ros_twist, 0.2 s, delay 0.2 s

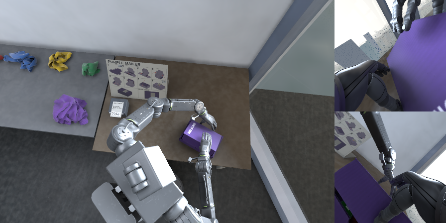R 442 -17 144, 40 29 -87, 70 51 50, 81, tips 13 -11 103, 18 89 104, 3 90 105, -10 90 102, -24 87 86. L 555 38 70, -11 -19 -98, -36 92 -13, 81, tips 12 8 103, 18 -89 104, 3 -88 105, -10 -88 102, -23 -87 86. Base. Camera 106 -76 1374, 23 27 -94, 76 -65 -1

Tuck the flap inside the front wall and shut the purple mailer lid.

right_twist: {linear: {x: -0.005, y: 0.003, z: -0.031}, angular: {x: 0.00, y: 0.00, z: 0.00}}
right_gripper: {position: 0.073}
right_thumb: {thumb_x: 0.000, thumb_y: 0.000, thumb_z: 0.000}
right_index: {index_x: 0.000, index_y: 0.000, index_z: 0.000}
right_middle: {middle_x: 0.000, middle_y: 0.000, middle_z: 0.000}
right_ring: {ring_x: 0.000, ring_y: 0.000, ring_z: 0.000}
right_little: {little_x: 0.000, little_y: 0.000, little_z: 0.000}
left_twist: {linear: {x: 0.000, y: 0.000, z: 0.000}, angular: {x: 0.00, y: 0.00, z: 0.00}}
left_gripper: {position: 0.081}
left_thumb: {thumb_x: 0.008, thumb_y: 0.000, thumb_z: -0.003}
left_index: {index_x: 0.000, index_y: 0.000, index_z: 0.000}
left_middle: {middle_x: 0.000, middle_y: 0.000, middle_z: 0.000}
left_ring: {ring_x: 0.000, ring_y: 0.000, ring_z: 0.000}
left_little: {little_x: 0.000, little_y: 0.000, little_z: 0.000}
cmd_vel: {linear: {x: 0.000, y: 0.000}, angular: {z: 0.00}}
